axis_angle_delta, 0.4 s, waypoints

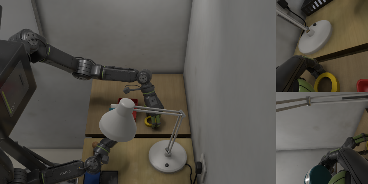R 444 99 230, -22 75 62, 83 48 -28, 50, tips 15 14 124, 24 80 125, 6 79 126, -10 43 56, -22 42 51. L 567 272 15, 1 1 -100, -60 80 1, 52, tips 15 -14 124, 24 -81 125, 6 -80 125, -10 -40 58, -21 -40 53. Base. Camera 709 -766 1281, -14 69 -71, 98 19 0

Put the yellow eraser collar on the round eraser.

right position: 0.0 0.0 0.0; gripper: 3.6; thumb: 0.2 2.6 -0.5; index: -0.2 -1.4 -0.2; middle: 0.1 -1.2 -0.3; ring: 0.0 0.0 0.0; little: 0.1 -0.1 0.0
left position: -1.3 -0.2 5.8; rotation: -0.61 0.22 0.76 7.0; gripper: 3.7; thumb: 0.1 -2.2 -0.4; index: -0.1 1.2 -0.1; middle: 0.0 1.1 -0.2; ring: -0.1 -0.1 -0.2; little: 0.0 -0.2 -0.2
base: 0.0 0.0 0.0
